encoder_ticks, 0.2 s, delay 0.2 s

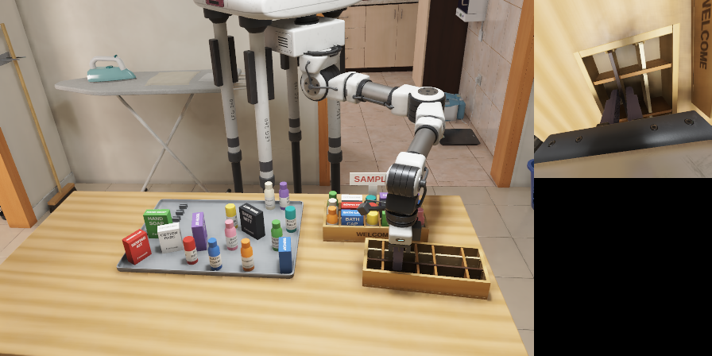R joints -20 89 95 81 91 84 75, 795 -209 47, 1 0 -100, -69 72 0, 13. Torso joints 677. Base. Camera 1364 -864 759, -76 43 -49, 53 85 -7
1824,3055,3131,2970,3084,3009,2899,13,677,0,0,2048

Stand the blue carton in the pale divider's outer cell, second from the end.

1849,3105,3091,3028,3043,3053,2785,53,667,0,0,2048
